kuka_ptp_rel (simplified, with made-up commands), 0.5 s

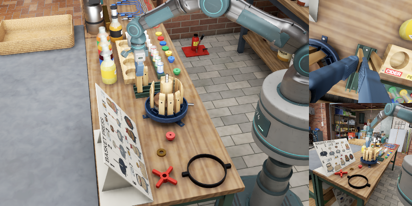R joints 28 62 61 0 56 145, 663 -341 142, 1 0 -100, 11 -99 0, 6. Torso joints 284. Camera 700 940 1034, -7 -76 -65, -100 9 -1

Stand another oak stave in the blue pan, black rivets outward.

PTP_REL {A1 -3.22, A2 -15.03, A3 23.63, A4 -0.65, A5 -9.51, A6 -14.58}
GRIP(0.0)
